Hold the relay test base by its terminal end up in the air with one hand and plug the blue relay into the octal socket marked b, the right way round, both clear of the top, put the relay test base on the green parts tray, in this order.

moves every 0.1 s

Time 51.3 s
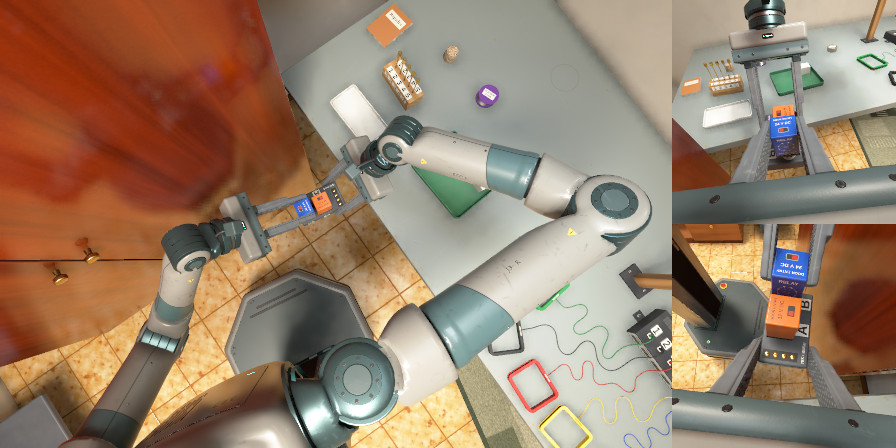C585 R499739286453584473457505590065e600652266 L486721279577553535544495410034e400743203

L500503499500498500500
L500503498
L500503498
L499504498501499499500
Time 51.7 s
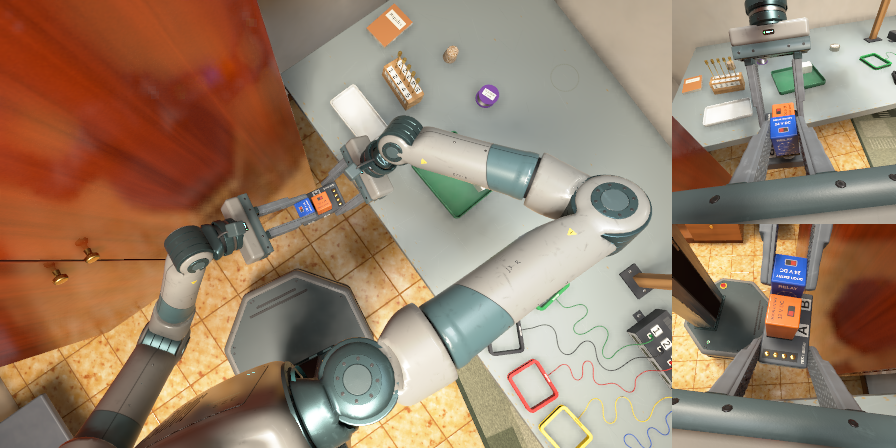C585 R499739286453584473457505590065e600652266 L487723279577553536545494411034e401744202

L499504498
L499503498
L499502498500501499500
hold
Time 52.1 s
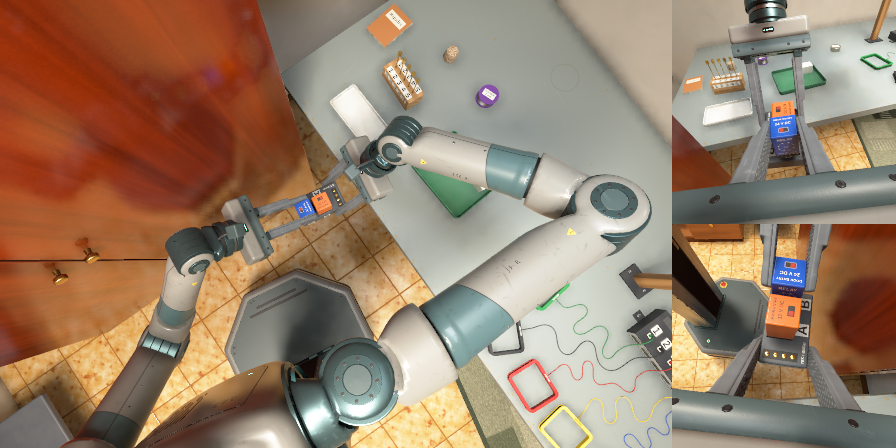C585 R499739286453584473457505590065e600652266 L487724279577552536545495411034e400744200

L499502499500502500500
L499501498500502500500
L499501498500502500500
L500501498500502500500
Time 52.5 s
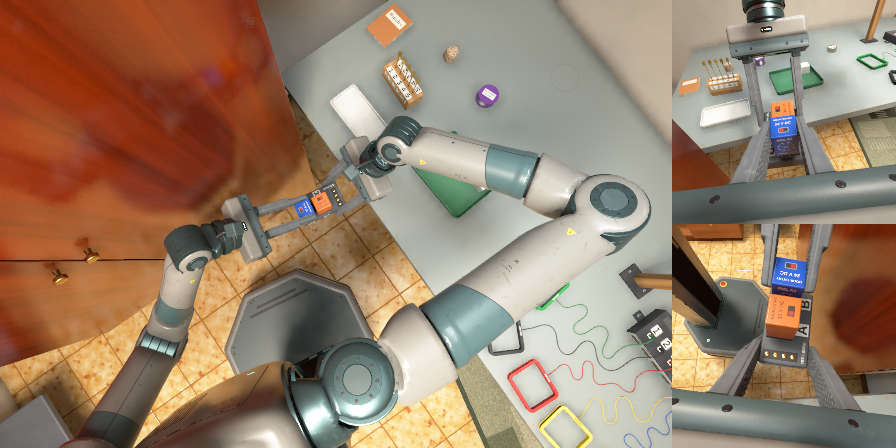C585 R499739286453584473457505590065e600653266 L486724279579551535543494410034e399744200

L500501498500502500500
hold
L500501498500500500500
L500501499500499500500
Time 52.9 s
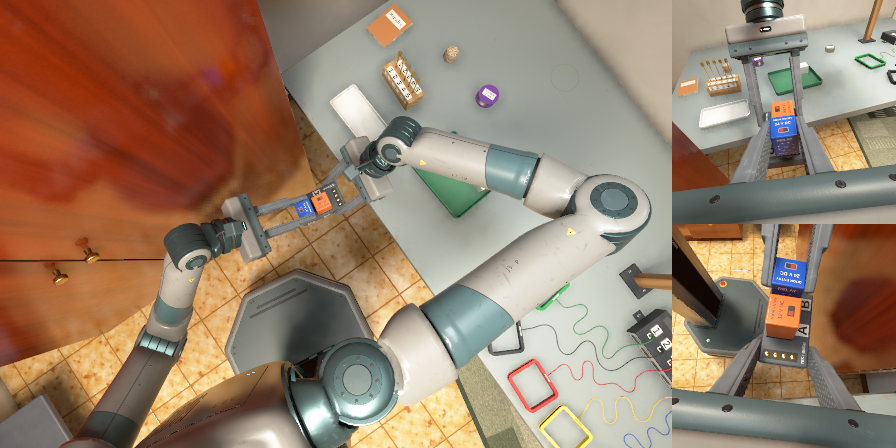C585 R499739286453584474457505590065e600652266 L486724279579551534542494410034e399744200

hold
L500499498500499501500
hold
hold
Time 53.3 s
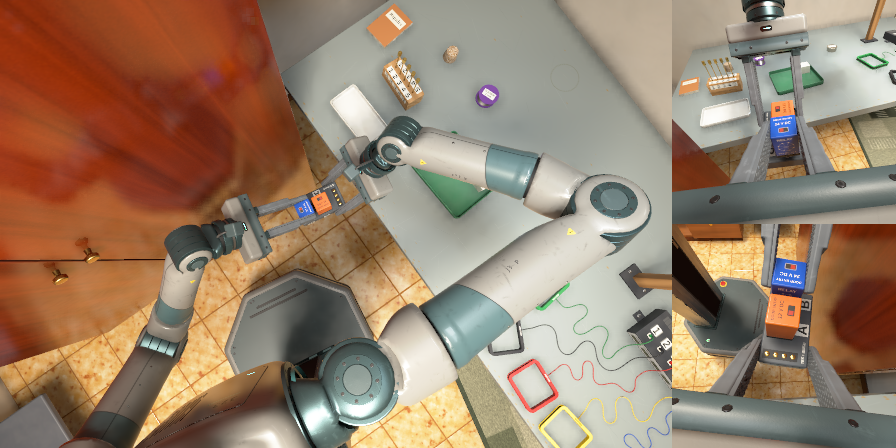C585 R499739286453584473457504590065e600652266 L486724279578551535544495410034e399744200

hold
L499500499500500500516
hold
hold
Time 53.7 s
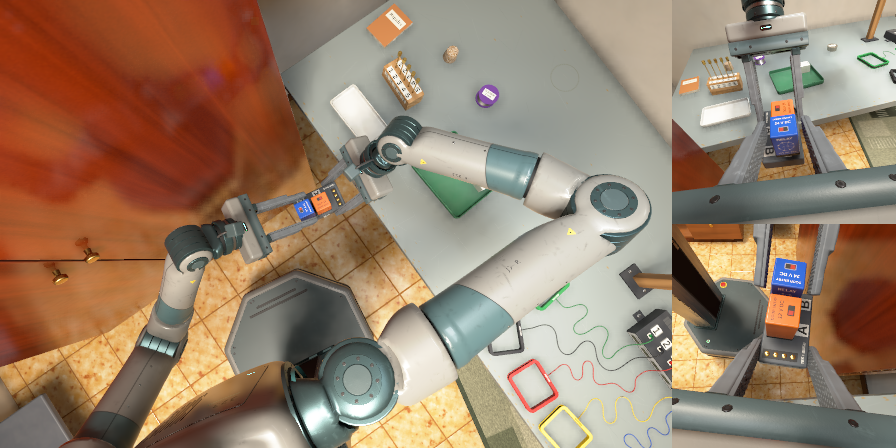C585 R498739286453584473457505590065e600652266 L486725279578552535544495410050e399744200

hold
hold
L500499499501500498500
L500500499502500497540
L500502499503499494540
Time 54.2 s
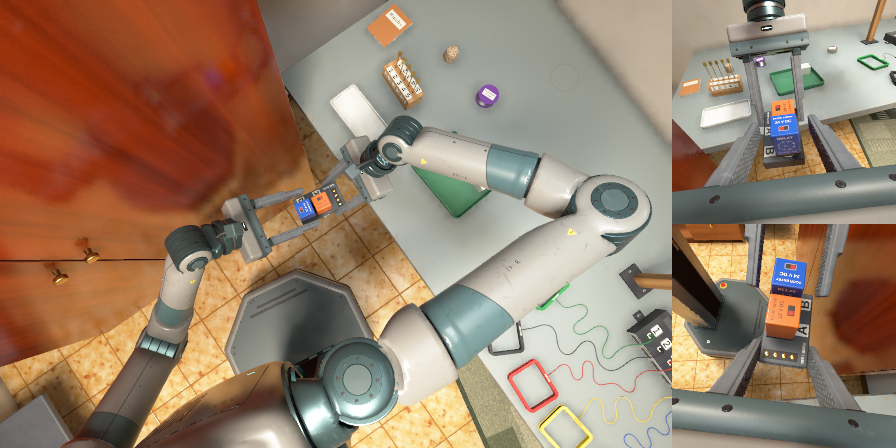C585 R499739286453584473457505590065e600652266 L486725279579550535544495410083e399745199

L500504498504499491540
L500505498506499486538e501514467
L500507499508500484500e500514462
L499508499509499482500
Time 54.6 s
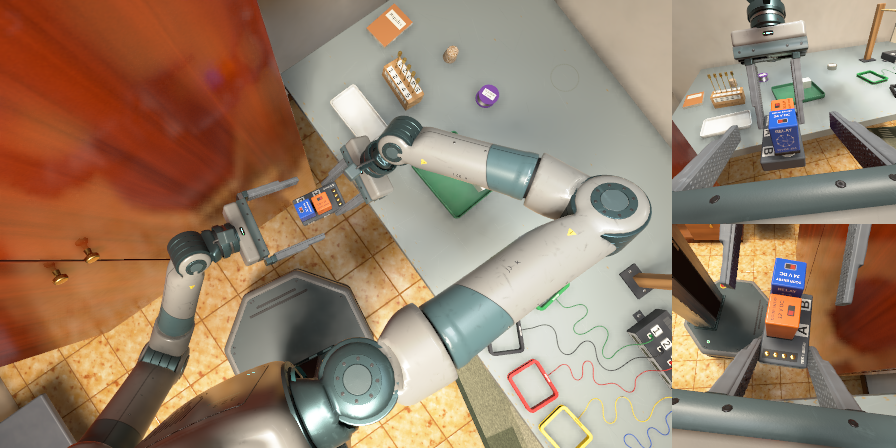C585 R499739286453584473457505590065e600653266 L487727279586535539543494410128e399749190

L499508499510499481500
L498508499509499481500
L498507500509499482500
L498506500508499485500
